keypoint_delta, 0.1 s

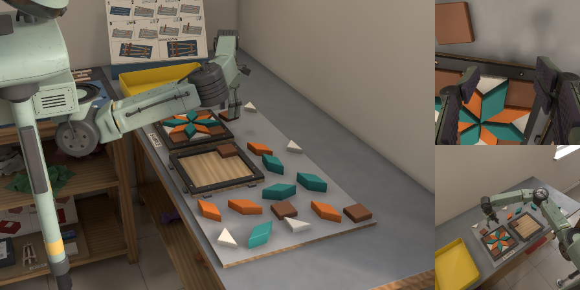R 25 791 1652, -1 100 -1, 50 0 -87, 68. Base. Camera 886, -1 49 87, 100 1 0

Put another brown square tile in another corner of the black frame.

R501505550499500500505500504
